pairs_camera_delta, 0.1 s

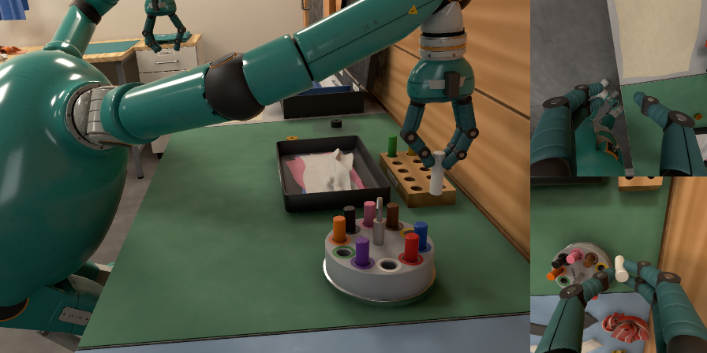R 252 -29 711, 9 91 40, 99 -11 2, 7, tips 0 -11 145, 12 14 146, -12 12 146. L -289 -382 1417, 8 91 41, 98 0 -18, 42, tips 0 30 146, 12 -29 147, -12 -29 146. Base. Camera 433, -7 -91 -40

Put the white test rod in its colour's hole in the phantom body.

R: position x=-6 y=+10 z=-23 rotation rx=+0.1 ry=+8.3 rz=+3.5 grip=-7 thumb thumb_x=+0 thumb_y=+12 thumb_z=-5 index index_x=+0 index_y=-11 index_z=-4 middle middle_x=+0 middle_y=-8 middle_z=-3 | L: grip=+1 thumb thumb_x=+0 thumb_y=+0 thumb_z=+0 index index_x=+0 index_y=+0 index_z=+0 | base forward=+0 left=+0 turn_left=+0.0
